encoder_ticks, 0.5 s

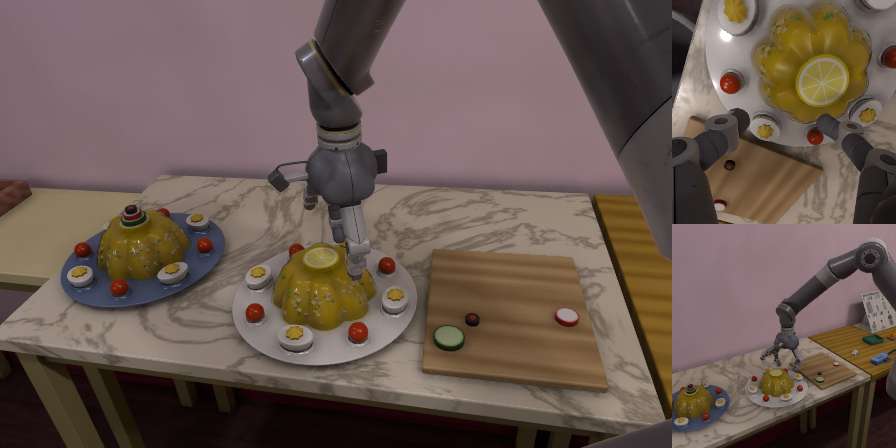R joints -21 33 -12 100 -6 53 -8, 615 112 130, 3 0 -100, 100 -2 3, 68, tips 0 -47 176, 30 124 157, 0 44 178, -30 124 157. Torso joints 814. Base. Camera -33 277 592, 82 -19 -53, -27 -96 -7
1811,2425,1913,3188,1984,2653,1962,68,0,-47,176,30,124,157,0,44,178,-30,124,157,814,0,0,2048

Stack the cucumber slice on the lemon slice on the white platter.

1778,2366,1846,3303,2028,2601,2155,68,0,-47,176,30,124,157,0,44,178,-30,124,158,814,0,0,2048
